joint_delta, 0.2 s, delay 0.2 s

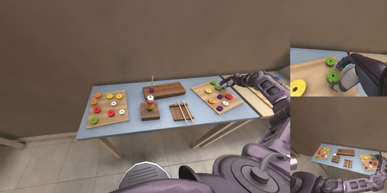R joints 58 78 -64 48 107 -42 7, 485 -617 903, 23 29 -93, 78 -63 0, 39, tips 12 14 105, 20 65 106, 6 65 106, -8 34 55, -18 33 50. Torso joints 634. Base. Camera 126 -20 1352, 64 -13 -76, -20 -98 0

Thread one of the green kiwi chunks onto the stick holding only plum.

R478488499499507525501499t500500500i500500500m500500500r500500500l500500500 B500500500
